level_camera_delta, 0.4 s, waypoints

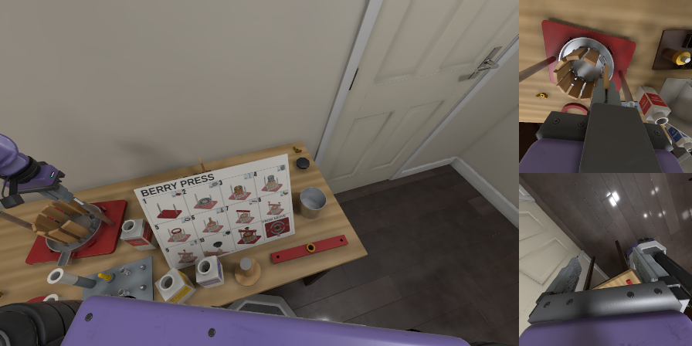R 706 368 260, 0 100 0, -15 0 -99, 94. L -577 542 301, 0 100 1, 99 0 16, 8. Base. Head 6 54. Camera 722, 0 81 58, 100 0 0

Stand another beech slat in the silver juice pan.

R500501501 L502542474499502500492 B500500500
